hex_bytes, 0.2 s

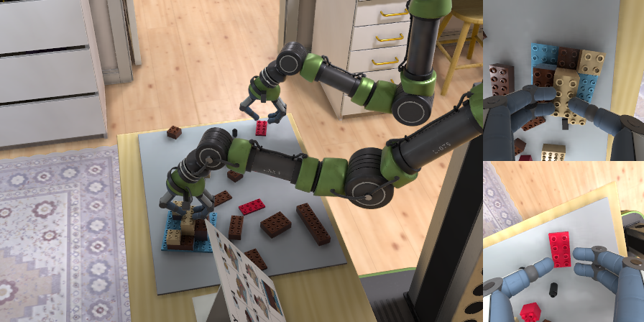R 66 1161 1415, 0 100 0, 100 0 -9, 24, tips 0 -21 129, 12 20 130, -12 20 130. L -129 1132 1012, 0 100 1, -100 0 2, 15, tips 0 15 127, 12 -17 129, -12 -18 130. Base. Camera 1200, 0 68 73, 100 0 0

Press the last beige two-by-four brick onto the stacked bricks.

7FE8037FB800800800CED8008008008008008008008008008027FD7AA7CF806800FFF800800800800800800800800800800800800
